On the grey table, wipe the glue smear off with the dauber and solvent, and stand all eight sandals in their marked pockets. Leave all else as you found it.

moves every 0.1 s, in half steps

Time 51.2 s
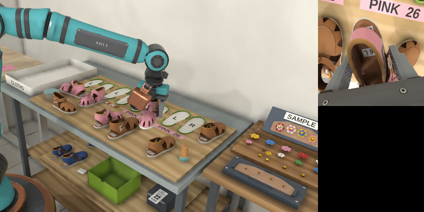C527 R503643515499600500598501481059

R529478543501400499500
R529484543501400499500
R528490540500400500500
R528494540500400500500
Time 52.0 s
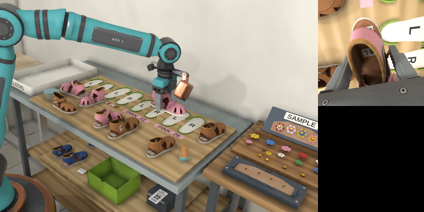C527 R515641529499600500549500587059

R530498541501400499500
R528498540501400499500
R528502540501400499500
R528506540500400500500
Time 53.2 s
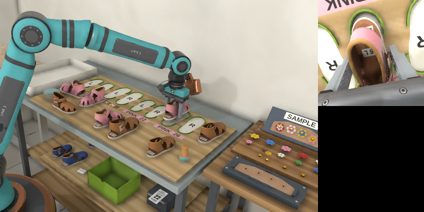C527 R527658545500600500423500564059

R497500500500500500500
hold
hold
R497506497
R497514494
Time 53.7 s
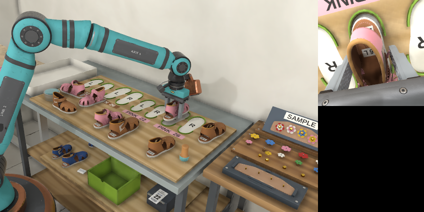C527 R527659545500600500423500564059

R497522494
R497520497
R497514500
R497508500
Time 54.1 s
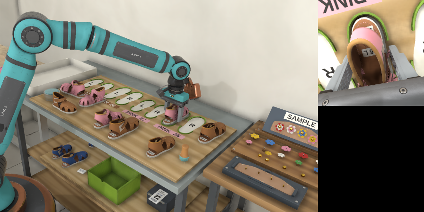C527 R527664545500600500423500564059

hold
R497500500500500500514
hold
hold
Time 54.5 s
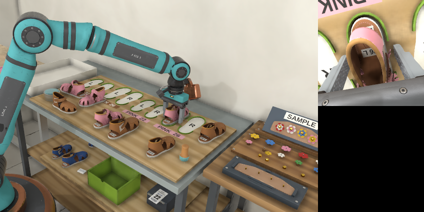C527 R527664545500600500423500564073

R499496499
R499492499
R499476499
R497452500
R496416499
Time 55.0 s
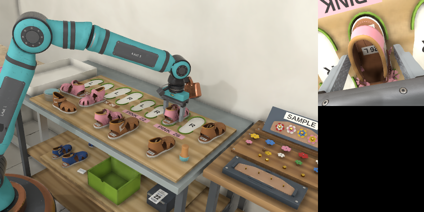C527 R527661545499600500423500564073

R489392498
R456390489501502499500
R417408478
R380444468500504500500
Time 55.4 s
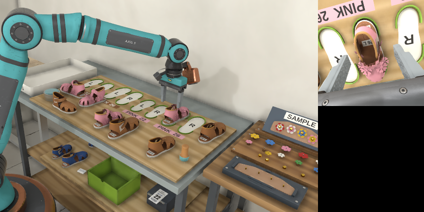C527 R523645544500600500424500565073

R361474462500504500500
R353494459499506501500
R350498459500506500500
R350498459500506500500
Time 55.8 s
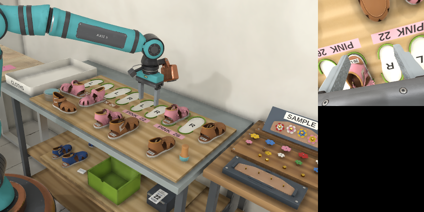C527 R496640536500600500426500567073

R351498461500506500500
R351496461
R351496461499504501500
R357496460499504501500
